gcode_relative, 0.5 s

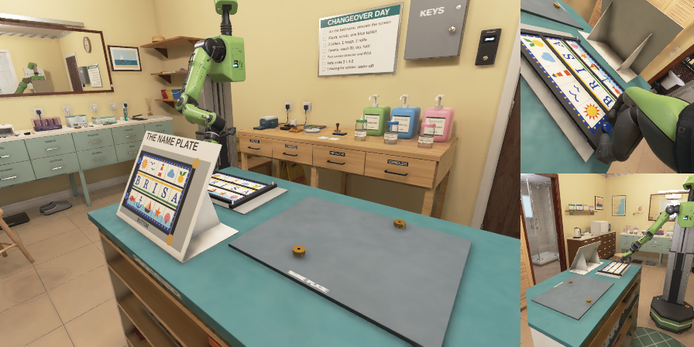R 442 -510 17, -1 0 -100, 35 -94 0, 19, tips 17 22 107, 17 69 107, 7 43 69, -10 40 61. Base. Camera 1313 -1170 367, -63 71 -32, 75 66 -3

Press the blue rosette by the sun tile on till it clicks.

G91 G1 X0.1 Y0.6 Z11.1 A-0.4 B-0.1 C-0.3 S17.5
M100 (thumb) 0.0 1.1 -0.5
M100 (middle) 0.0 -0.1 1.6
M100 (ring) 0.0 0.1 2.1
